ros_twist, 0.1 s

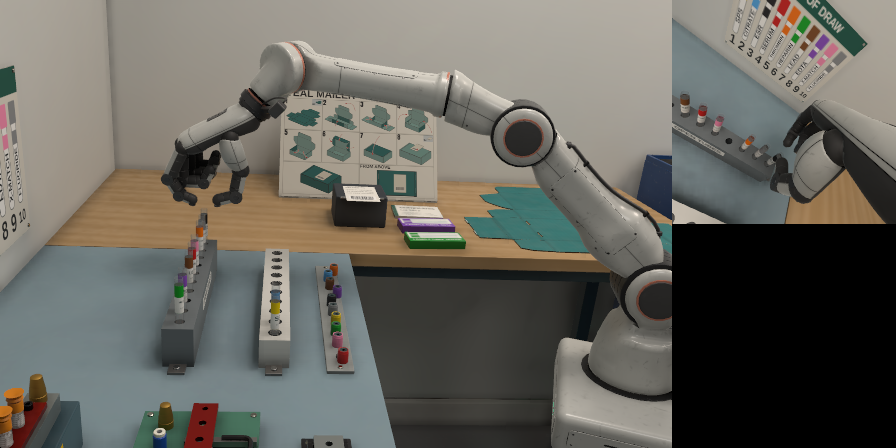R 841 168 133, 4 1 -100, 92 39 4, 11, tips 24 43 154, 25 90 157, 9 62 105, -14 57 94, -31 56 85. Camera 268 1183 514, 29 -90 -33, -95 -32 6

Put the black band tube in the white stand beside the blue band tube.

twist: {linear: {x: -0.002, y: 0.003, z: -0.092}, angular: {x: 0.00, y: 0.00, z: 0.00}}
gripper: {position: 0.012}
thumb: {thumb_x: 0.000, thumb_y: 0.000, thumb_z: 0.000}
index: {index_x: 0.000, index_y: 0.000, index_z: 0.000}
middle: {middle_x: 0.000, middle_y: 0.000, middle_z: 0.000}
ring: {ring_x: 0.000, ring_y: 0.000, ring_z: 0.000}
little: {little_x: 0.000, little_y: 0.000, little_z: 0.000}
